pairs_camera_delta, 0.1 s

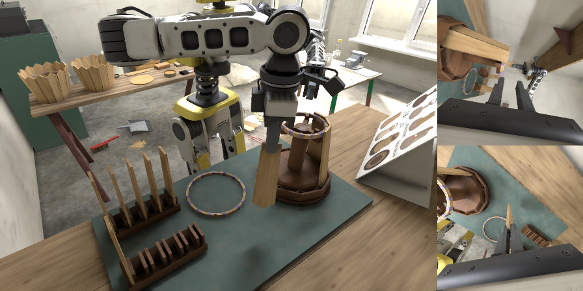R 103 -2 499, 1 81 59, -10 59 -80, 5. L 283 -166 785, -35 56 -75, -1 -81 -59, 26. Base. Camera 568, -1 -81 -59

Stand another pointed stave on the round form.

R: position x=+47 y=-14 z=+18 rotation rx=+0.0 ry=-6.5 rz=-5.1 grip=-5 | L: position x=+0 y=+0 z=+0 rotation rx=+0.0 ry=+0.0 rz=+0.0 | base forward=+0 left=+0 turn_left=+0.0
